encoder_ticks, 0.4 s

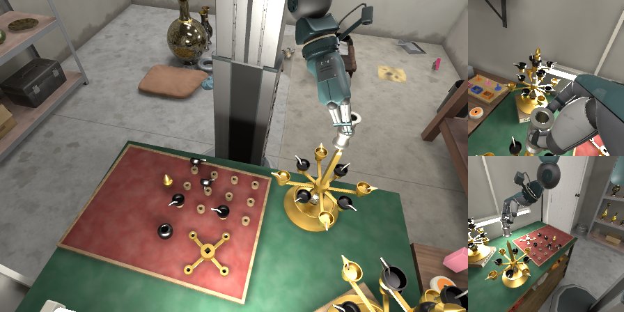R joints -41 52 128 -48 46, 404 347 349, -5 52 -85, 99 11 0, 11, tips 16 29 124, 15 65 125, 7 45 63. Torso joints 970. Base. Camera 844 251 700, -61 -19 -77, -33 94 3
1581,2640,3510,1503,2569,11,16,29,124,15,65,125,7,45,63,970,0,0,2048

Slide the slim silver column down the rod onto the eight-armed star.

1561,2656,3505,1492,2575,0,18,41,121,17,53,122,7,45,63,970,0,0,2048
